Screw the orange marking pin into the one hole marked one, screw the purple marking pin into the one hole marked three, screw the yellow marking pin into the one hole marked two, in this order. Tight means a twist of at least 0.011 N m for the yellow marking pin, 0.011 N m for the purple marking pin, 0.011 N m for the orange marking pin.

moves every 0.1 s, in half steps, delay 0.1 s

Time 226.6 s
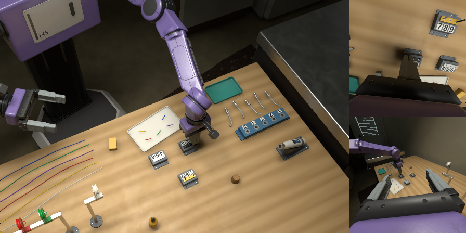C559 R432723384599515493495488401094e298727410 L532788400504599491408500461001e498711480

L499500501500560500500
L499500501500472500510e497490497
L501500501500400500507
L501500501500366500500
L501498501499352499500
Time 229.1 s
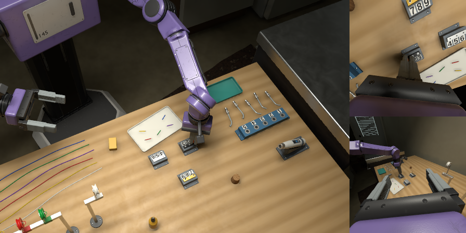C559 R432723384599515493495488401094e298727410 L532788400499599490401500512012e499713480

L501498501500366500500
L501500501500360500500
L503500500500360500500
L500498500500358500500
L500500500500374500500
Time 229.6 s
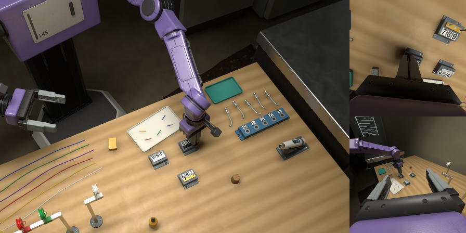C559 R432723385599515493495488401094e298727410 L533788400507599493427500431007e496710478

L499498499499448499500
L500500500499534499493
L500500500500602500500
L499500501500634500500
L499500501500646500500
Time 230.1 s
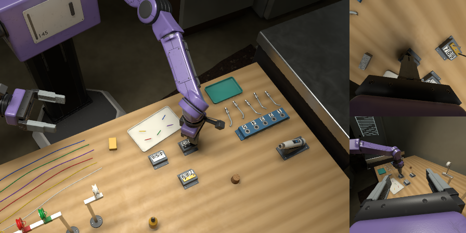C559 R432723384599515493495488401094e298727410 L532788400509599494446500416002e495711478

L499500501500650500500
L499500501500652500500
L499500501500638500500
L499500501500560500500e495506493
L500500503500472500510
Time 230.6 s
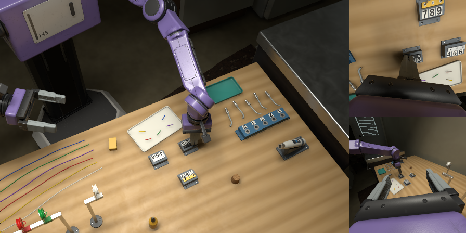C559 R432723384599515493495488401094e298727410 L532788400500599489400500499001e499713480

L501500501500400500507
L501498501500366500500
L501498501500354500500
L500500500500350500500
L501500501500348500500
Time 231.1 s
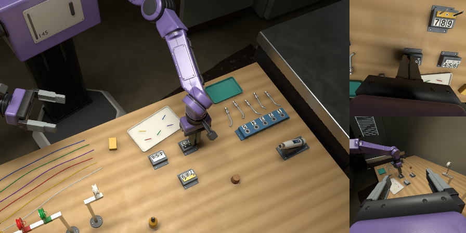C559 R432723385599515493495488401094e298727410 L532788400505599491412500452007e498710479

L500500500500362500500
L500500500501440499500
L500498500501530499493
L500500500500600500500
L499500501500634500500
